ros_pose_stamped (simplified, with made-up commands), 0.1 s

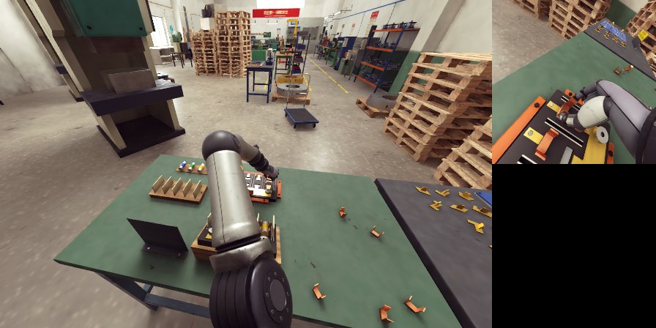R 53 -704 901, 9 -35 -93, -99 3 -11, 12, tips 14 22 105, 14 56 106, 6 38 53, -8 37 47. Base. Head -80 38. Camera 65 -88 1456, 14 -78 -62, -98 -17 0
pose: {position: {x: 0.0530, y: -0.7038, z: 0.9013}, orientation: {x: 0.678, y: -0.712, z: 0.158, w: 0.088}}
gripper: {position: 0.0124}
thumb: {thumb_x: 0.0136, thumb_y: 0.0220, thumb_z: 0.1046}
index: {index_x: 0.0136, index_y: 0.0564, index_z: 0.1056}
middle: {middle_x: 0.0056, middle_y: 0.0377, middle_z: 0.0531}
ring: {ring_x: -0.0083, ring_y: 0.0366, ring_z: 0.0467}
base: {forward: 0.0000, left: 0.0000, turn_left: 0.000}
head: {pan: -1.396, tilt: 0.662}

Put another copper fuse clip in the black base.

pose: {position: {x: 0.0537, y: -0.7045, z: 0.9003}, orientation: {x: 0.682, y: -0.709, z: 0.152, w: 0.088}}
gripper: {position: 0.0000}
thumb: {thumb_x: 0.0149, thumb_y: 0.0340, thumb_z: 0.1015}
index: {index_x: 0.0149, index_y: 0.0444, index_z: 0.1024}
middle: {middle_x: 0.0056, middle_y: 0.0372, middle_z: 0.0534}
base: {forward: 0.0001, left: 0.0000, turn_left: 0.000}
